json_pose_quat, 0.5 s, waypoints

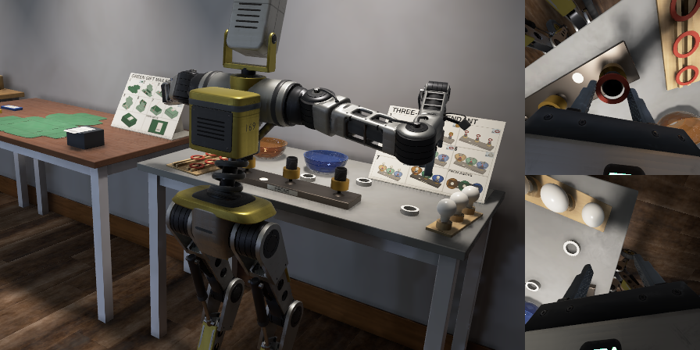R 250 -470 198, 0 0 -100, -90 -44 0, 74. L 332 187 131, 0 0 -100, 66 75 0, 56. Base. Camera -1179 -831 599, 81 51 -30, 54 -84 5
{"right": {"position": [0.250, -0.470, 0.198], "rotation": [0.001, -0.849, 0.529, -0.001], "gripper": 0.074}, "left": {"position": [0.332, 0.187, 0.131], "rotation": [0.001, -0.353, -0.936, 0.000], "gripper": 0.056}, "base": [0.000, 0.000, 0.000]}

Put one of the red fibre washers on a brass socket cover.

{"left": {"position": [0.332, 0.187, 0.092], "rotation": [0.000, -0.354, -0.935, -0.001], "gripper": 0.046}}
